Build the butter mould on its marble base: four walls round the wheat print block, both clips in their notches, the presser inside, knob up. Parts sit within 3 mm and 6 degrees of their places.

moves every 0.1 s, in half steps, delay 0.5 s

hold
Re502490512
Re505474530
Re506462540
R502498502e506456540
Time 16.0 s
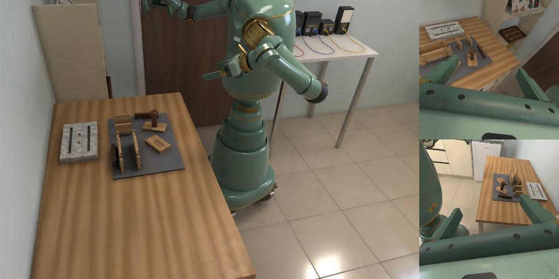C538 R450630655527537411412471462110e485653732 L511641534421548538544501590110e612654531

Re507454536
Re507452532
Re505452528
hold
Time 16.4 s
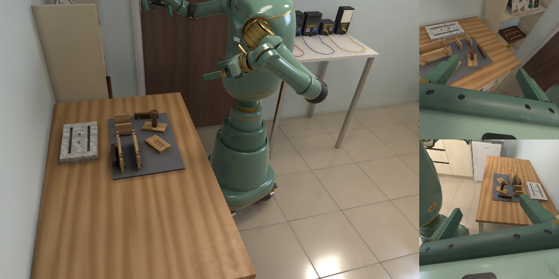C538 R450630654527537411412471462110e485650735 L511641534421548538544501590110e612654531

hold
hold
R502500500
hold
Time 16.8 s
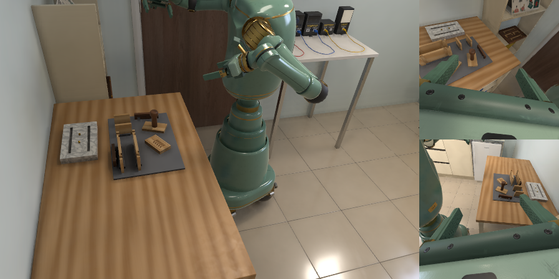C538 R450630655527537411412471462110e487641743 L511641534421548538544501590110e612654531

B500501501
B502504507
B506508517
B509513527
B511518537
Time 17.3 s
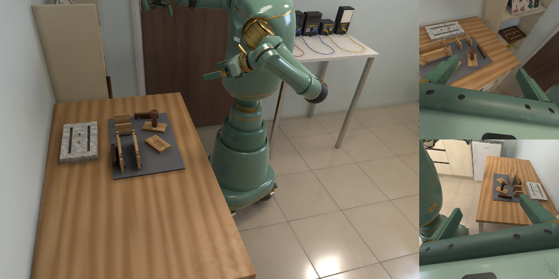C538 R450630655527537411412471462110e487638745 L511641534421548538544501590110e612654531

B514522545
B516526553
B518530561
B521534568
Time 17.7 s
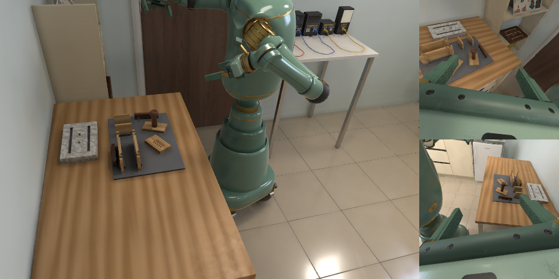C538 R449630651529536411413471460110e484638741 L513640531420548536542501591110e614654530

L502500498 B522537574
B523539577
B523541579
B524541581
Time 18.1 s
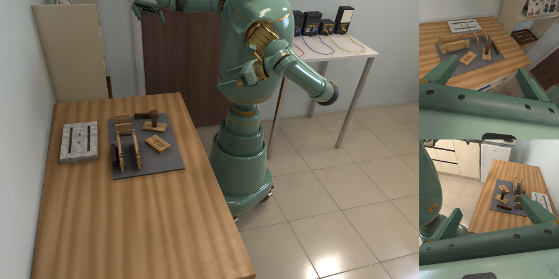C538 R443630625540536416419471449110e467638720 L522641515416548526530501595110e623654527

B524541582
B523540580
B523540578
B522537573
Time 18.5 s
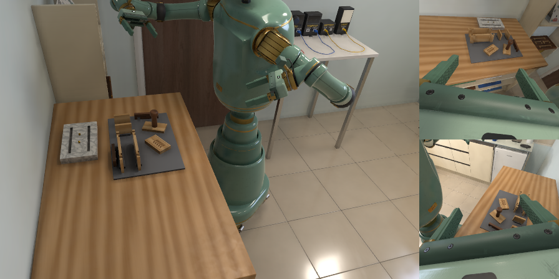C538 R442630582557537427432471433110e445638679 L543641491413548507509501600110e639654525

B521535569
B519531563
B517528556
B514524547
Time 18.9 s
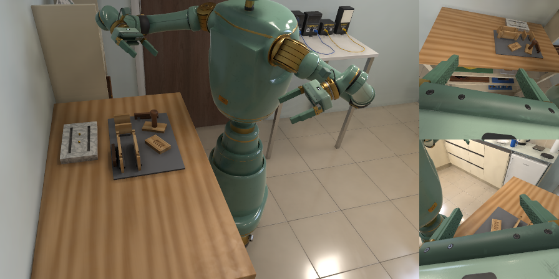C538 R452630534573536443450471418110e431638629 L572641470413548486484501599110e657654527

B512519538
B509514529
B506509519
B503504509
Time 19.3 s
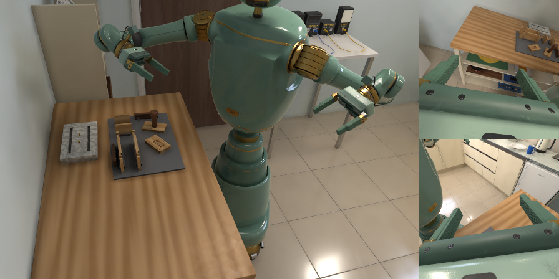C538 R470630496584537459468472410110e429638585 L600641459418548468464501593110e671654532

hold
hold
hold
hold
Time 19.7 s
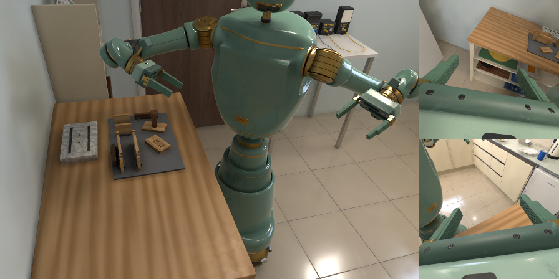C538 R484630475588537470480472406110e433638558 L618641454423548458453501588110e680654536

hold
hold
hold
R500506500e500510498 L500506500e498510498
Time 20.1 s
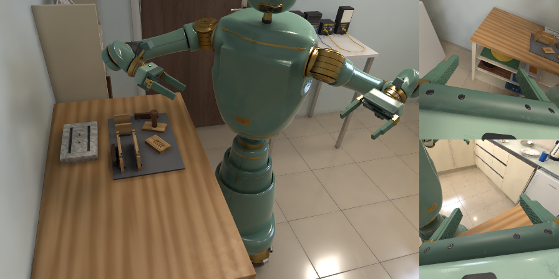C538 R485630474588537471481471406110e433638557 L619641455423548458452501588110e680654536

R500522498e498526496 L500520500e494526494
R500538498e496546494 L498536498e490544494
R498550498e496556496 L498548498e488554496
R498556500e494560498 L498556500502500500500e484556501
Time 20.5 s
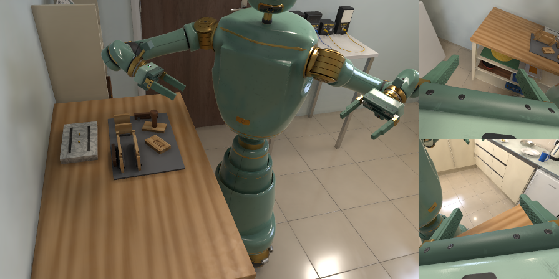C538 R485630474588537471481471406110e433638557 L619641455423548458452501588110e680654536

R500548500e494554496 L500548500e488548500
R500544502502500500500e494552496 L500544500e488546500
R500538500e492546496 L502538500e490542500
R500542500e492548496 L500542502e488544500
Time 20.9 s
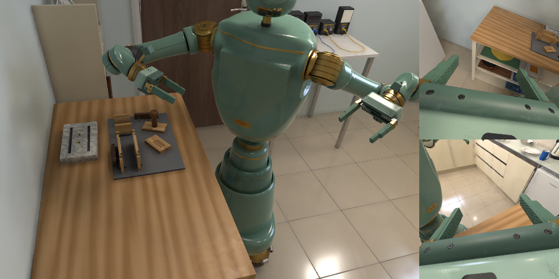C538 R485635474588537470480471406110e433643556 L619645454423548458452501588110e679659536

R500538502e492548496 L500540502e488544500
R500536504498500500500e492548496 L500538502e488544500
R502526504e492544494 L502528502498500500500e490540496
R502512502e494528494 L502514502e494526496
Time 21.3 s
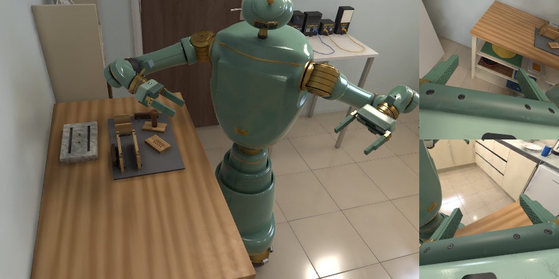C538 R485646474588537471480472406110e431655556 L619656454423548458452501588110e676670536

R502502502
hold
L500500502
hold
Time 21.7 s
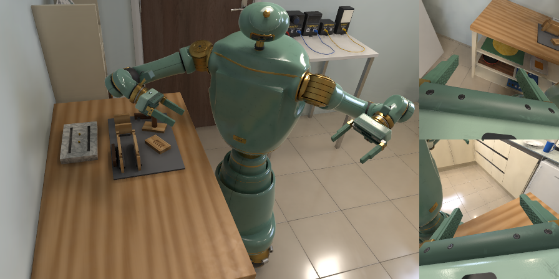C538 R485655474588537470480472406110e429665555 L619665454423548458452501588110e673680536

L500500500
R496508508500504506500
R491522516501508514494
R481536525501514522500
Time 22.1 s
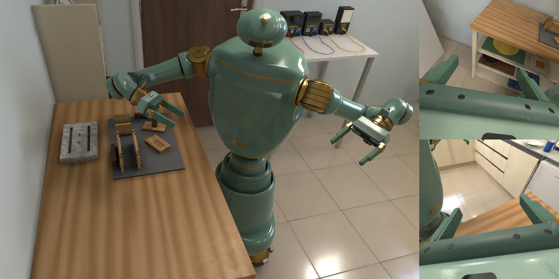C538 R485656474588537470480471406110e429669554 L619666455423548457452501588110e672683536

R475548531503518528497
R473552537507520530500
R473552537509520530497
R471550535513520530500
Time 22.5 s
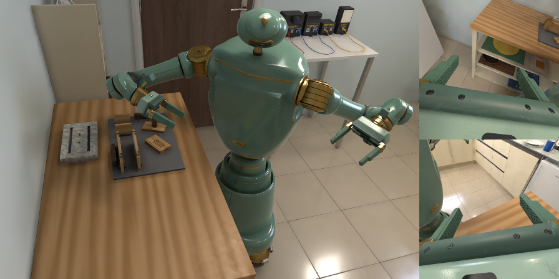C538 R485657475587538470480471406110e428669555 L619667454423548458452501588110e672683536

R471550537517522529496
R473548537519522527500
R473544537519522525497
R473544535521522523500
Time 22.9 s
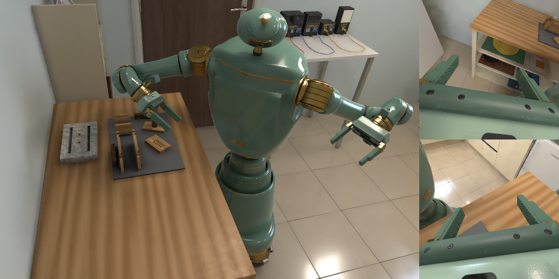C538 R480666481574554461474469408101e426666567 L619666455423548458452501588110e672683536

R473544537523524521497
R475544537525524519500
R477542537525524517500
R477540537527524515500
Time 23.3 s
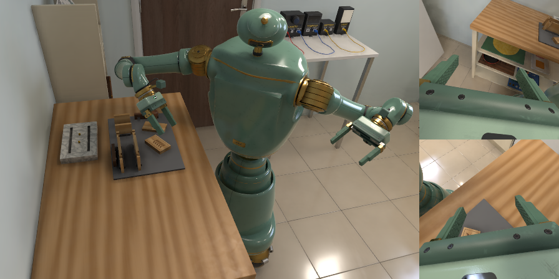C538 R474677489554573458466473410094e425661577 L619666455423548458452501588110e672683536

R477540537527524513495
R479538537526524511500
R479536537526524509500
R483536529522520507500
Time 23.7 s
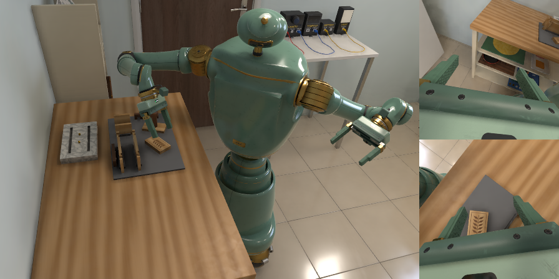C538 R469687497535586463454482413088e425658582 L619666455423548458452501588110e672683536

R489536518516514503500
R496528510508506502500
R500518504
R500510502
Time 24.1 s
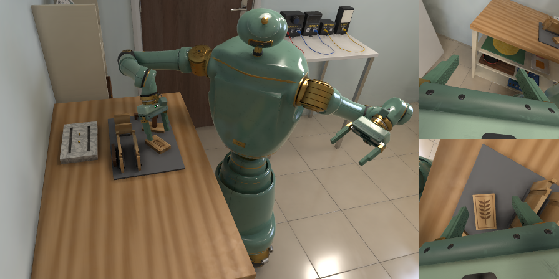C538 R464696504521595476440493421083e425658583 L619666455423548458452501588110e672683536

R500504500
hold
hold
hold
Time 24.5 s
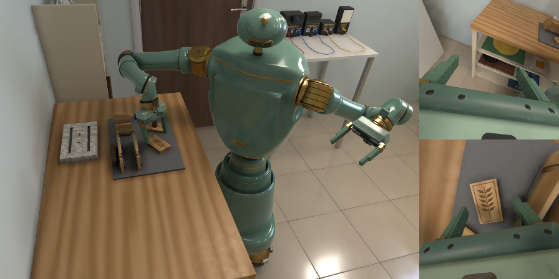C538 R461703509516598485432500427083e425659583 L619666455423548458452501588110e672683536

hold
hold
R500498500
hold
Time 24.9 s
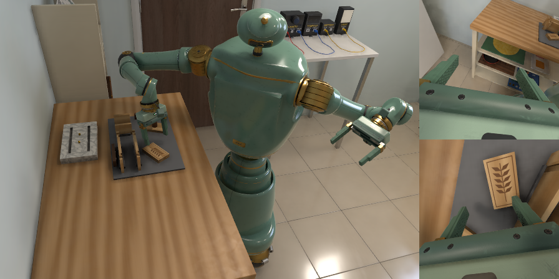C538 R461704509515598485432500427083e425659583 L619666455423548458452501588110e672683536

hold
R501488484502500500496
R499476466502500500490
R498472444
R498478436500498502500
R498496448
R499512470500498500500
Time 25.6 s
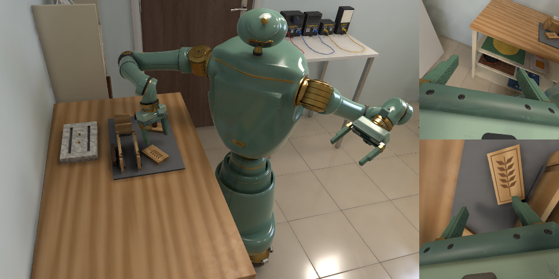C538 R461704509515598486432500427083e425659583 L619666455423548458452501588110e672683536

R500516488
R500512498
hold
R500502502
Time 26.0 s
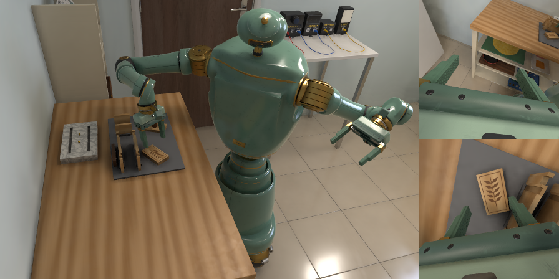C538 R461700496515598487432500426073e425660568 L619667454423548458452501588110e672683536

hold
hold
R500518496498500500500
R500536492
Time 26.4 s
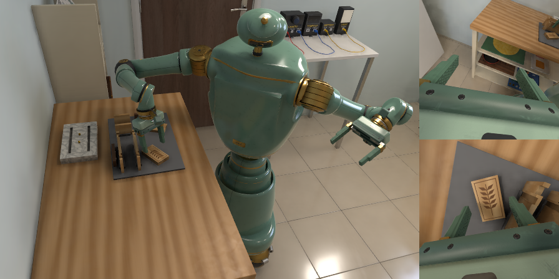C538 R461702494516598487433501426073e425661567 L619667455423548458452501588110e672683536

R500540492498500500500
R502534496
R502522498
R502512500
R500506500
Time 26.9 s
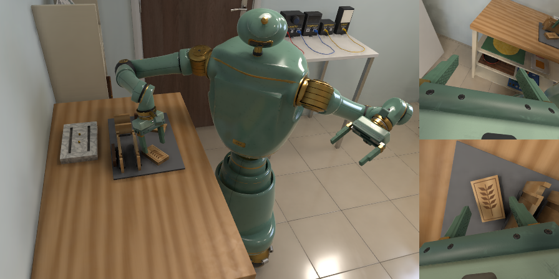C538 R461705494515598486433500426073e425663567 L619667455423548458452501588110e672683536

hold
hold
R500498500500500500460
R500498500500500500460
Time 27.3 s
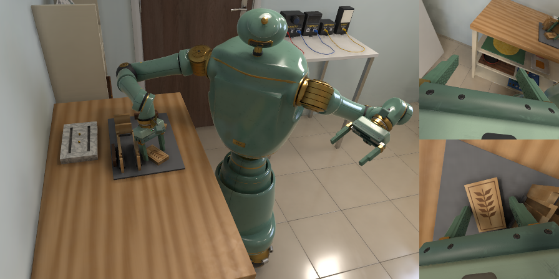C538 R461711493515598485433499426073e426666567 L619666455423548458452501588110e672683536

R500500500500500500460
R502500502500500500490
R502500502500500500490
R500500500500500500490
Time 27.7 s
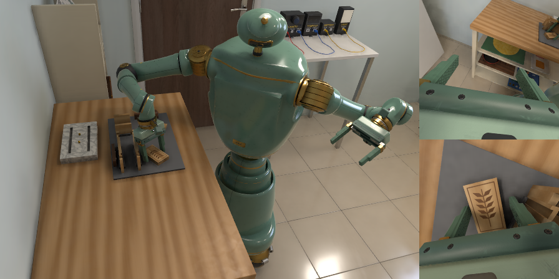C538 R461712493515598485433499426073e426666567 L619667455423548458452501588110e672683536

hold
hold
hold
hold
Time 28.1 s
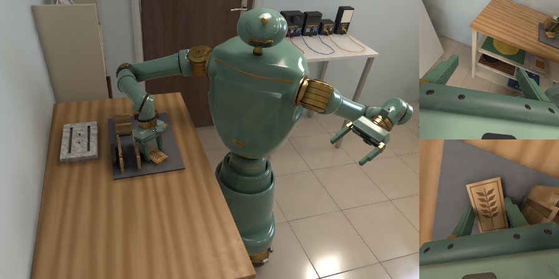C538 R461712493515598485433499426055e426666567 L619667455423548458452501588110e672683536

R500484502
R500470502
R500466500
R500472500
R500482500
R500488500
hold
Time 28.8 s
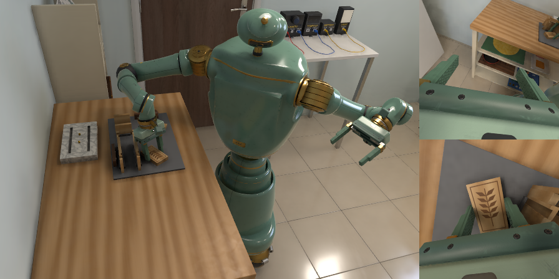C538 R461711493515598485433499426055e426665567 L619667455423548458452501588110e672683536

hold
hold
R500474502
R500446502
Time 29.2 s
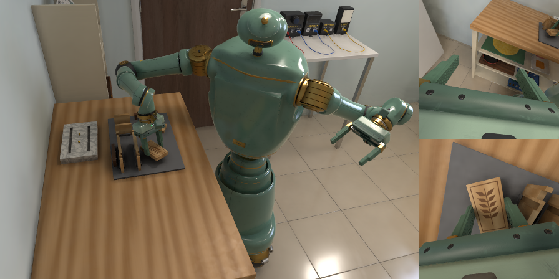C538 R461705493515598485433499426055e425663567 L619667455423548458452501588110e672683536

R498422502
R492408502
R480402505500504500500
R464406507500508500500
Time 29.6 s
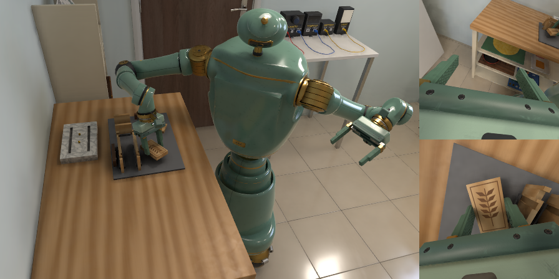C538 R461704493515598485433499426055e425663566 L619667455423548458452501588110e672683536

R440426514500514500500
R421450519502518500500
R407480524502522500500
R403504524500522500500
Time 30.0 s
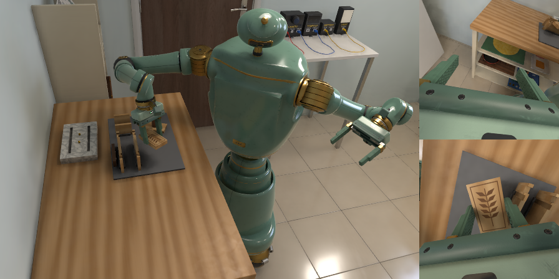C538 R460689493515598485433499426055e424656565 L619667455423548458452501588110e672683536

R403522524500522502500
R405532524500522502500
R407536522500520502500
R407538522500520502500
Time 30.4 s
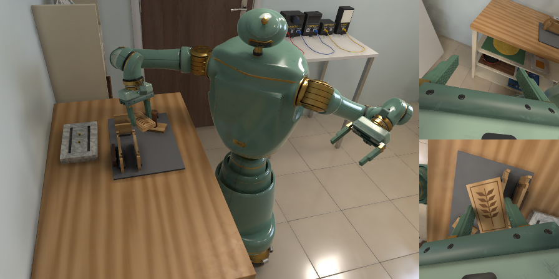C538 R448673496514598484426500432055e424647569 L619667455423548458452501588110e672683536

R405538524500522502500
R405538524500522500500
R405538522500522500500
R407540522500520502500
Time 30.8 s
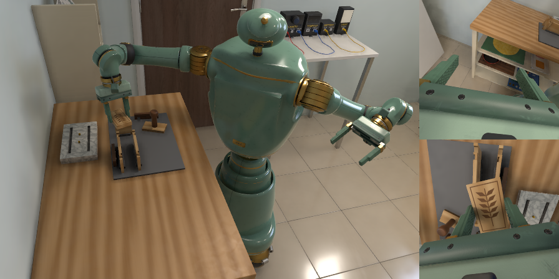C538 R427677501512598482416500446055e424648578 L619666455423548458452501588110e672683536

R413542521500518502500
R423544519500518502500
R452544510500512502500
R480542503
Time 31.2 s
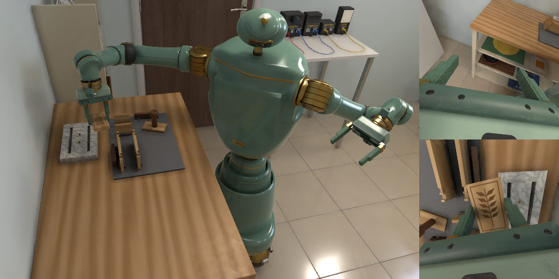C538 R407685506509598481409501459055e424650582 L619666455423548458452501588110e672683536

R496530500
R500518500
hold
hold
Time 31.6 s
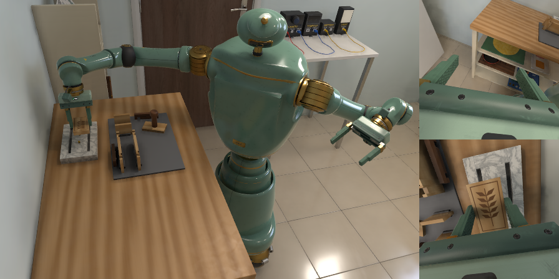C538 R388694510507598480404501473055e424652581 L619666455423548458452501588110e672683536

hold
R500510500
R500520500
R500518500500502500500
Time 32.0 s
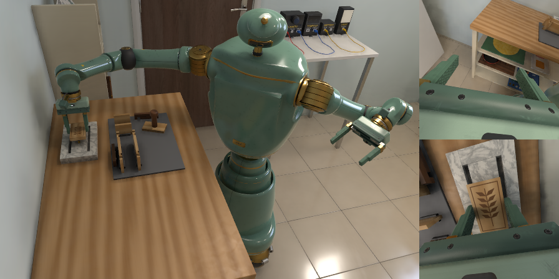C538 R385701511505598480403500475055e424654581 L619666455423548458452501588110e672683536

R500510500
R500508500
R500508500
R500510500
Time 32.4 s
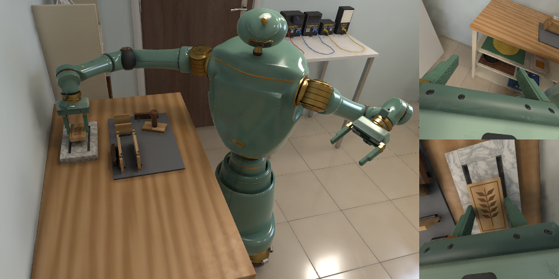C538 R385702511505598480403500474055e424654581 L619666455423548458452501588110e672683536

R500510502
R500510502
R500506502
R500504502
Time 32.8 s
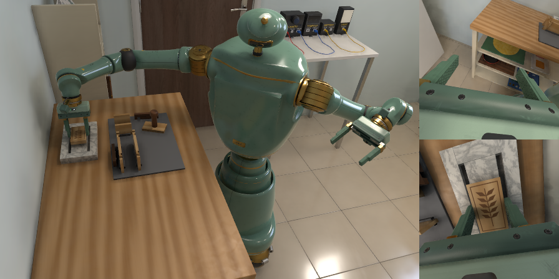C538 R385705511505598480403500475055e424655581 L619666455423548458452501588110e672683536

hold
hold
R500504502500500500517
hold
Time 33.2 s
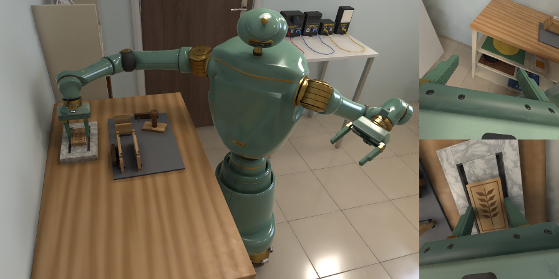C538 R385707510505598479403500475055e424656581 L619667455423548458452501588110e672683536

hold
hold
R502498500
hold
hold
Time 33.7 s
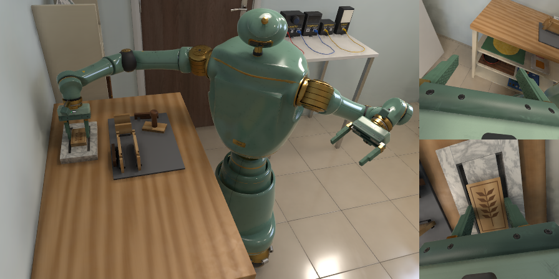C538 R385708511504598480403499475066e424656581 L619667455423548458452501588110e672683536

R502474500
R508450498498500498492
R538444487490498496500
R569452473482498495483
R587460467476498493500
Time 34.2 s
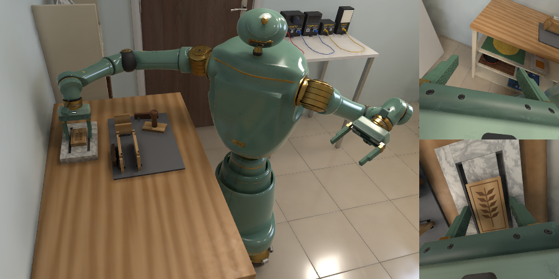C538 R385708511505598479403499475072e424656581 L619666455423548458452501588110e672683536

R595466462472498493491
R599468460470498491500
R601468460470498489492
R597470462472498491500
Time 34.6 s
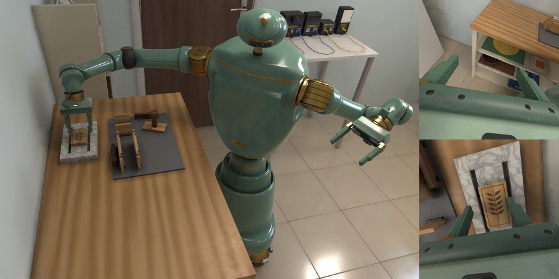C538 R391699508506596474403500475055e424654583 L619667455423548458452501588110e672683536

R589472467474498491500
R567488473480498493500
R543504484488498494500
R522512491
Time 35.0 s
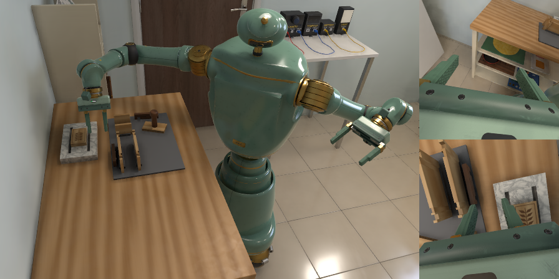C538 R413691499512588454404499473038e426653593 L619666455423548458452501588110e672683536

R506512498496500498497
hold
R500502502
hold
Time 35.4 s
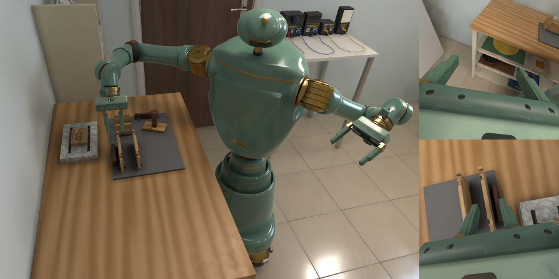C538 R427688494516580442404499473038e427653596 L619667455423548458452501588110e672683536

hold
hold
hold
R502520490
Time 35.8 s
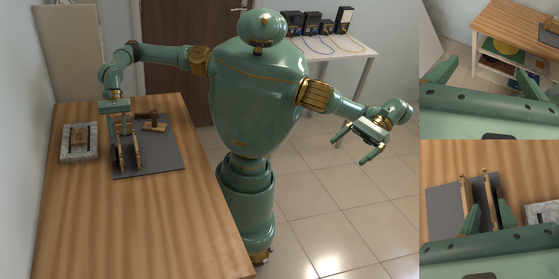C538 R428689493517579440404499473035e427653597 L619666455423548458452501588110e672683536

R503540478
R505546474
R505538480
R506526488
R504516492
hold
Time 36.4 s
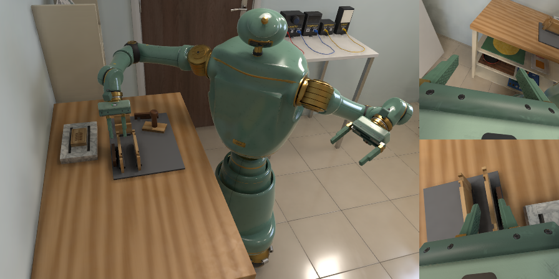C538 R429693492517579441404500472035e427654597 L619666455423548458452501588110e672683536

hold
hold
R500500502500500500465
hold
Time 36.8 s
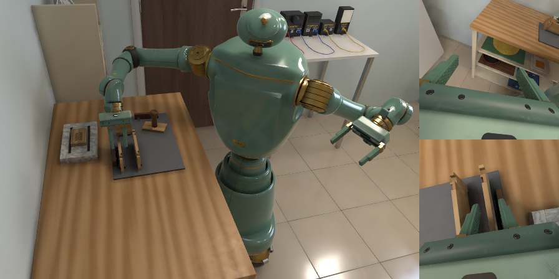C538 R430700488517579441404500473035e427658593 L619666455423548458452501588110e672683536

hold
R500498500
hold
hold
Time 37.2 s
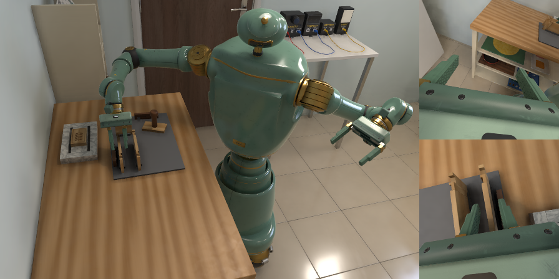C538 R430701487517579441404500473033e426658592 L619666455423548458452501588110e672683536

R500480500
R500464500
R500460502
R500466500
R500476500
R500486500
